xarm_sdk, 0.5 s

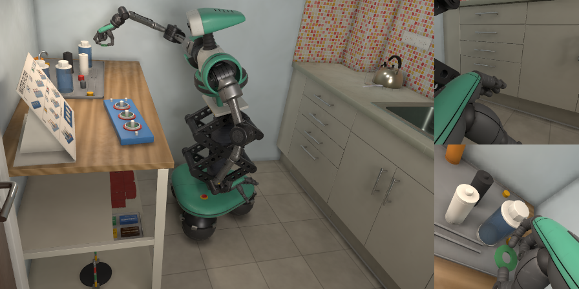R 613 -413 983, 2 -1 -100, 98 -17 2, 20, tips 17 22 106, 17 70 107, 6 44 64, -10 41 58, -22 41 53. L -112 350 433, -77 32 -55, 60 63 -48, 96, tips 15 12 123, 21 -106 124, 4 -106 125, -13 -107 122, -28 -104 102. Base. Camera 640 1774 1532, -30 -83 -47, -95 28 12
right.set_servo_cartesian([613.2, -412.8, 982.9, 178.8, 0.5, 80.0])
right.set_gripper_position(177)
right.move_thumb(16.6, 22.3, 106.3)
right.move_index(16.9, 70.1, 107.3)
right.move_middle(6.4, 44.4, 64.2)
right.move_ring(-10.3, 41.4, 58.1)
right.move_little(-21.6, 40.6, 52.8)
left.set_servo_cartesian([-112.1, 350.2, 433.1, -138.7, -42.9, 105.6])
left.set_gripper_position(850)
left.move_thumb(15.1, 12.0, 123.1)
left.move_index(21.1, -105.7, 124.2)
left.move_middle(4.0, -106.2, 125.3)
left.move_ring(-12.5, -106.9, 121.5)
left.move_little(-28.1, -104.4, 102.2)
base.move(0.0, 0.0, 0.0)

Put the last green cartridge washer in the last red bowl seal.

right.set_servo_cartesian([543.7, -297.8, 981.5, 179.2, 0.3, 92.3])
right.set_gripper_position(43)
right.move_thumb(16.6, 24.9, 105.3)
right.move_index(16.9, 66.5, 106.2)
right.move_middle(6.4, 44.5, 64.2)
right.move_ring(-10.5, 41.6, 58.0)
right.move_little(-21.1, 40.6, 52.7)
left.set_servo_cartesian([-112.2, 350.4, 433.0, -138.7, -42.9, 105.6])
base.move(0.1, -0.1, 0.0)
